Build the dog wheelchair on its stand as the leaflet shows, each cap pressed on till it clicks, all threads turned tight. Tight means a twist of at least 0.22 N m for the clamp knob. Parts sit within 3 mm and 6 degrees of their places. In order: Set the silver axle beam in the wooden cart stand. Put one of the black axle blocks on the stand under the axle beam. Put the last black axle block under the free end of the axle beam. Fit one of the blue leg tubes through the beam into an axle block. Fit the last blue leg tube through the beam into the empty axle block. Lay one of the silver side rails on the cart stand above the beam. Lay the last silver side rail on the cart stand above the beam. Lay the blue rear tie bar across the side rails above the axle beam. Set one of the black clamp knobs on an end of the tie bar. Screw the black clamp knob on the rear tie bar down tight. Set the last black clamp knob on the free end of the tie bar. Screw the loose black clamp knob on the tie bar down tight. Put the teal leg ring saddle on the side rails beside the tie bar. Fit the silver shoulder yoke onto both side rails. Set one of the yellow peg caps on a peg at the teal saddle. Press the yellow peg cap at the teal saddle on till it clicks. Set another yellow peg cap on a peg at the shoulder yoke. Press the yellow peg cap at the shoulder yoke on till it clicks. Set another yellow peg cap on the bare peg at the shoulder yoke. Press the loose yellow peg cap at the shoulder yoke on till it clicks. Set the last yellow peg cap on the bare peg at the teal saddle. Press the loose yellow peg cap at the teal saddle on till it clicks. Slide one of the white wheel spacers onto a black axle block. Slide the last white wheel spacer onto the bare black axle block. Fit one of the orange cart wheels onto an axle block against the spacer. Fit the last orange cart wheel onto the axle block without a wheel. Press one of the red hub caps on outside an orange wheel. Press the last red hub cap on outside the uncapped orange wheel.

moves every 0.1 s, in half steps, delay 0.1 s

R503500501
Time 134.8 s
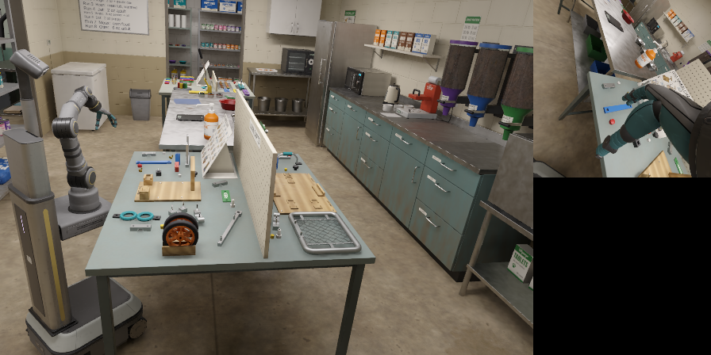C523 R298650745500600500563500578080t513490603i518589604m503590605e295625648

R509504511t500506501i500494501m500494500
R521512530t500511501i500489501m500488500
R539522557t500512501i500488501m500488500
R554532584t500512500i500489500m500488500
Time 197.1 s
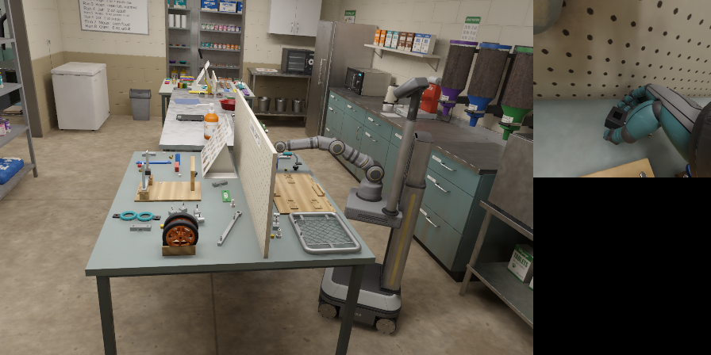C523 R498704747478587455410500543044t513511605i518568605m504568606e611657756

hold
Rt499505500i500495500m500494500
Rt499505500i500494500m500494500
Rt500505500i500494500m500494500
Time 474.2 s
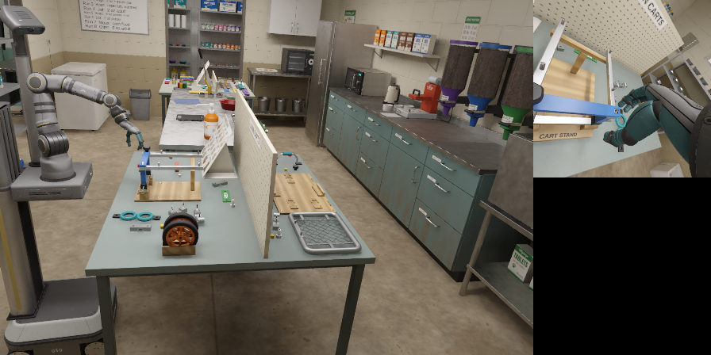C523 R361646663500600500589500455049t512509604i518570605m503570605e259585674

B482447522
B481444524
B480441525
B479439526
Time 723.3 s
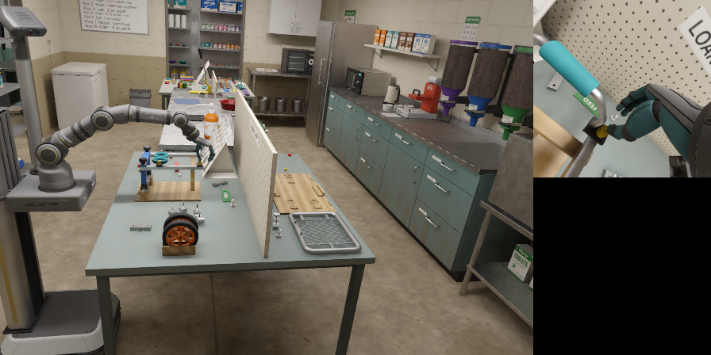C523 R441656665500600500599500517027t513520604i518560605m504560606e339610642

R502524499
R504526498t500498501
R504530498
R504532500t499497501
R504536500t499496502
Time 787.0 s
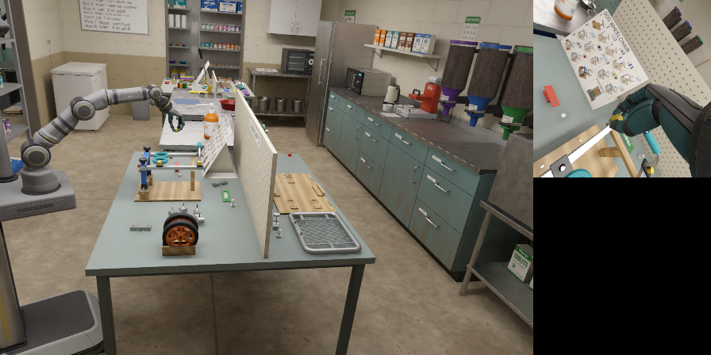C523 R400636709500600500584500554008t513528604i518548605m503549605e314603651

B522544454
B526551446
B529555440
B530558437
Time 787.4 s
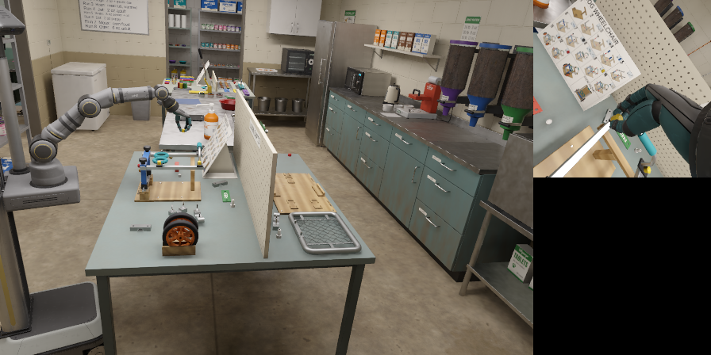C523 R409636710500600500591500542008t513528604i518548605m503549605e316603663

B530558438
B528555441
B526550446
B522542454
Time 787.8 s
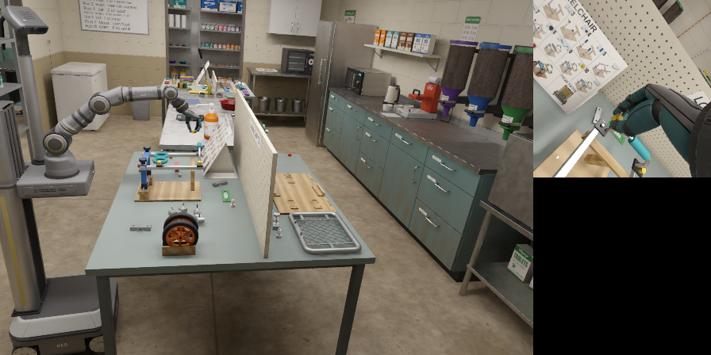C523 R423636709500600500597500524008t513528604i518548605m503549605e323603682

B516533465
B510521477
R498498494 B505510489
hold
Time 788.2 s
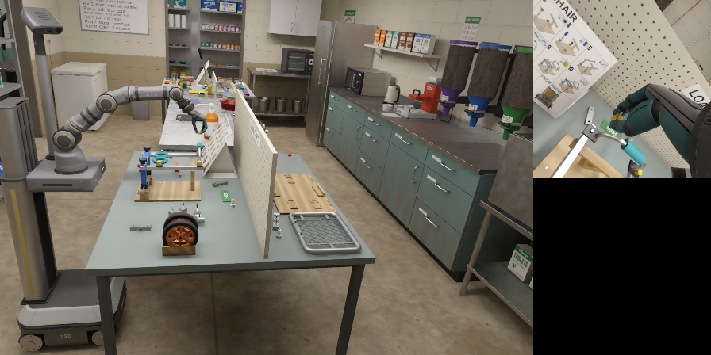C523 R428636707500600500599500516008t513528604i518548605m503549605e326603688

hold
hold
hold
Rt502511497m501497499
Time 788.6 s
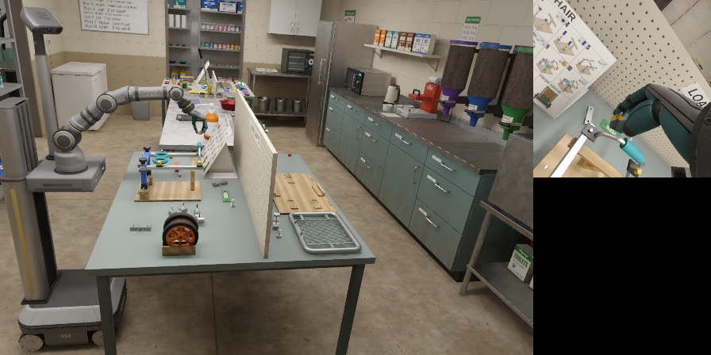C523 R428636707500600500599500517008t513528604i518548605m503549605e326603688

hold
hold
R498518496
R498540494
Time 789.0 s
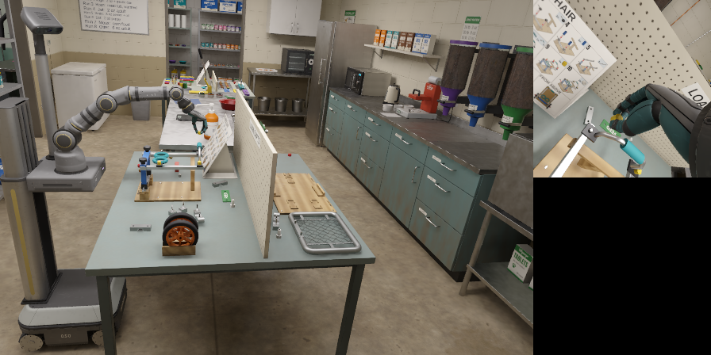C523 R428637707500600500599500517008t513528605i518548605m504549605e326603688

R498562494
R498572496
R499566498
R499554498
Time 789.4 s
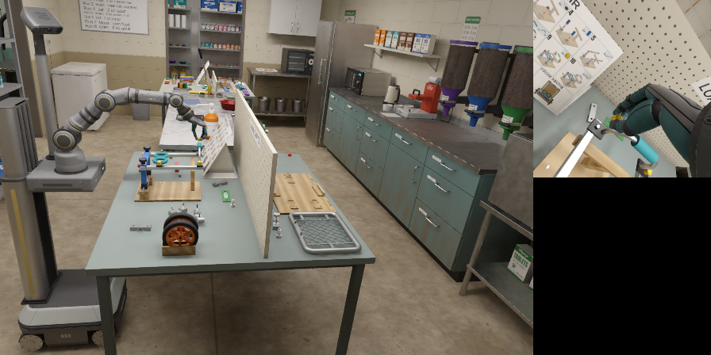C523 R428646707500600500599500517008t513528605i518548605m504549605e325601688

R499532498
hold
hold
hold
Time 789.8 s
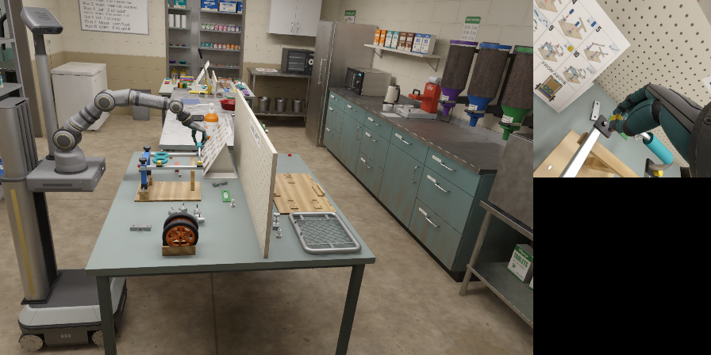C523 R428651706500600500599500517008t513528605i518548605m504549605e325601688

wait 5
R500502500
R500506500
R500510500
R500512500
R500514500501500497500
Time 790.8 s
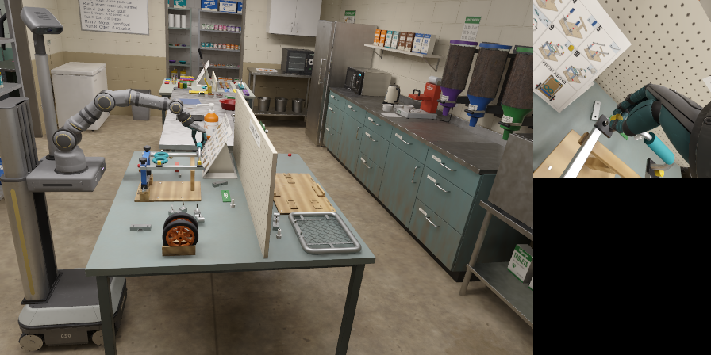C523 R428652707500600500599500517008t513528605i518548605m504549605e325601688

R500514500
R498516501
R500514500
R499516498
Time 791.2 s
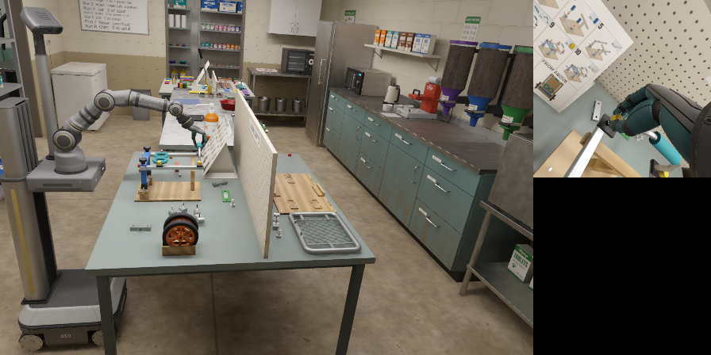C523 R428655707501600500599499516008t513528605i518548605m504549605e324601688

R499514498
R499514498
R500514500
R500514500
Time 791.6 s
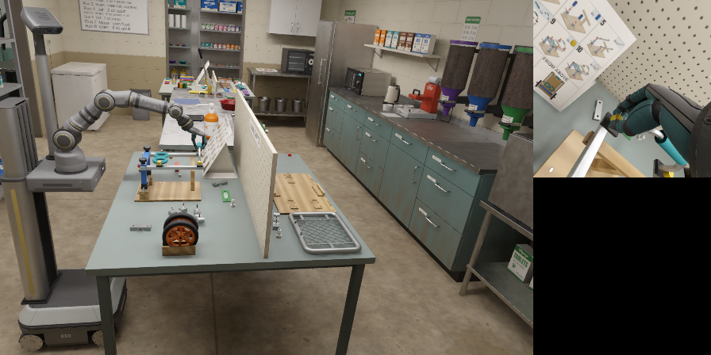C523 R428657707501600500599499517008t513528605i518548605m504549605e325601688

R500514500
hold
hold
R499502498
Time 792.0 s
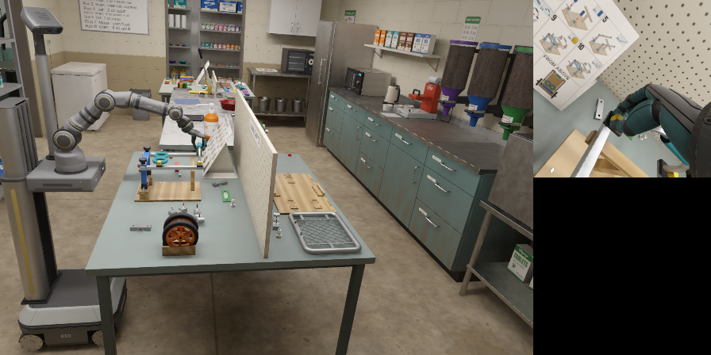C523 R428659707501600500599499516008t513528605i518548605m504549605e325601688

hold
hold
Rt502508498i499494498m500498499
Rt500502500i500498500m500499500
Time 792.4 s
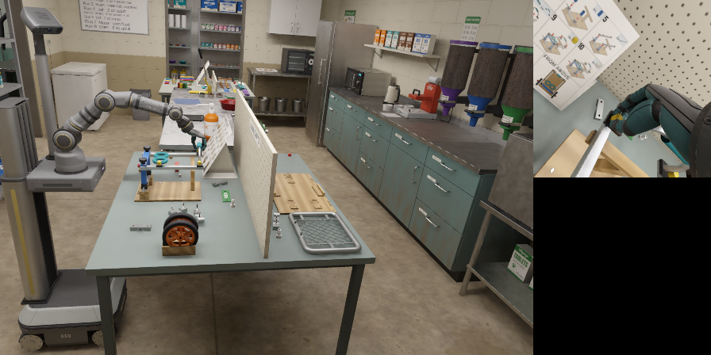C523 R428659707501600500599499517008t513528605i518548605m504549605e325601688

Rt500499500i500501500m500501500
Rt500499500i500501500m500502500
Rt500498500i500502500m500502500
Rt500498500i500502500m500503500
